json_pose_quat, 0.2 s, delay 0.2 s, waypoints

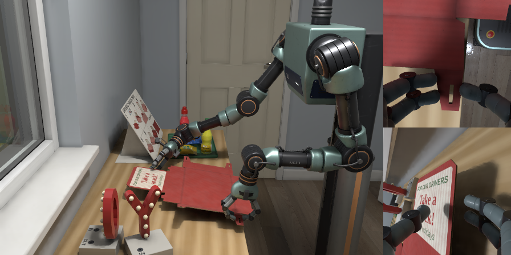R 644 -134 814, 55 74 -39, 24 -58 -78, 44, tips 0 -31 145, 12 30 146, -12 30 147. L 324 205 782, 16 -5 -99, -99 2 -16, 24, tips 0 23 130, 12 -20 131, -12 -16 132. Base. Camera 478 1304 1485, 0 -95 -32, -100 -1 1
{"right": {"position": [0.644, -0.134, 0.814], "rotation": [0.456, -0.833, 0.029, -0.313], "gripper": 0.044, "thumb": [0.000, -0.031, 0.145], "index": [0.012, 0.030, 0.146], "middle": [-0.012, 0.030, 0.147]}, "left": {"position": [0.324, 0.205, 0.782], "rotation": [0.040, -0.695, 0.714, -0.074], "gripper": 0.024, "thumb": [0.000, 0.023, 0.130], "index": [0.012, -0.020, 0.131], "middle": [-0.012, -0.016, 0.132]}, "base": [0.000, 0.000, 0.000]}

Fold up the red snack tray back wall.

{"right": {"position": [0.644, -0.104, 0.810], "index": [0.012, 0.030, 0.147]}, "left": {"position": [0.326, 0.205, 0.782], "rotation": [0.029, -0.696, 0.715, -0.067], "gripper": 0.010, "thumb": [0.000, 0.018, 0.128], "index": [0.012, -0.016, 0.130], "middle": [-0.012, -0.012, 0.130]}}
